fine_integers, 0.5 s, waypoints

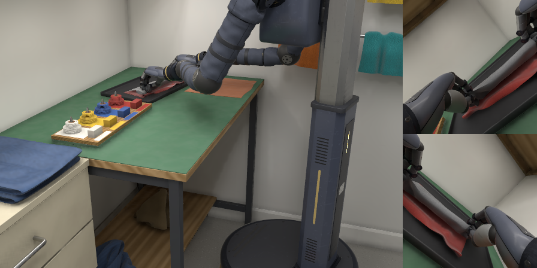R 679 -176 39, 55 6 -83, 81 20 55, 0, tips 16 52 119, 22 61 126, 3 55 124, -12 51 122, -27 53 109. L 657 35 37, 55 6 -83, -83 3 -55, 0, tips 19 -48 121, 21 -60 126, 4 -43 123, -13 -47 121, -27 -49 110. Base. Camera -578 1457 596, 52 -76 -38, -83 -56 0
67949,-17565,3864,16603,20834,5734,0,1642,5207,11877,2232,6123,12622,311,5473,12419,-1240,5119,12180,-2736,5335,10950,65717,3526,3745,-18504,18810,-4959,0,1885,-4762,12112,2087,-6015,12613,384,-4331,12346,-1251,-4743,12110,-2740,-4942,10966,0,0,0

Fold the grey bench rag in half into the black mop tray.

66952,-17724,3466,16082,20242,6345,0,2047,7705,10219,1941,3440,11422,471,4531,11916,-1241,5114,12181,-2723,5377,10951,64563,3323,3391,-17976,18272,-5570,0,2109,-7863,10084,1922,-3361,11408,494,-3552,11860,-1251,-4799,12112,-2725,-4975,10965,2,0,1
